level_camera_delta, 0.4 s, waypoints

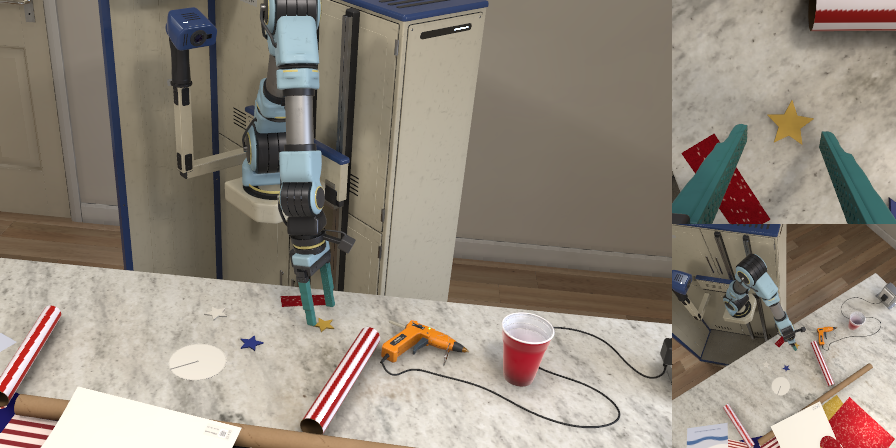R 10 935 1338, 18 98 -10, -48 0 -88, 65. Camera 966, 2 48 88, 100 -4 0

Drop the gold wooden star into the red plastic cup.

R498519495500500500457
